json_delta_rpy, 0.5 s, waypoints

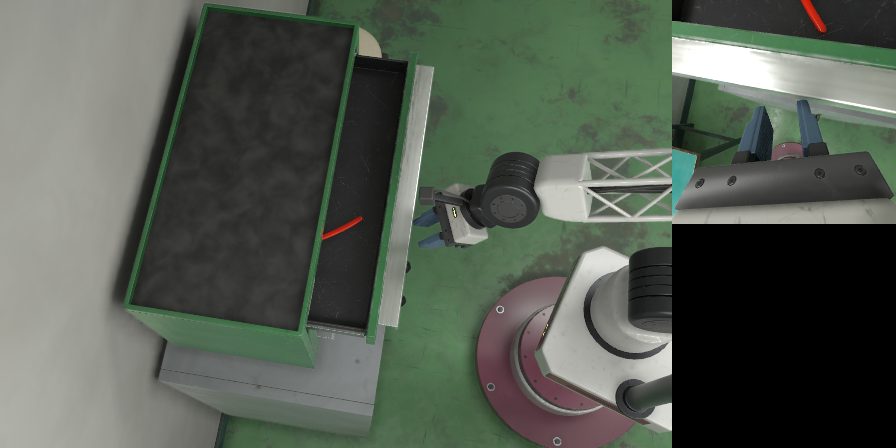R 501 206 1202, 53 41 -74, 61 -79 0, 30. Camera 423 628 2420, 18 -28 -94, -89 -46 -3

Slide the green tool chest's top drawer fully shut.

{"arm": {"position": {"x": 94.7, "y": 30.5, "z": 0.2}, "rotation": {"roll": 0.0, "pitch": -0.2, "yaw": 0.0}}}
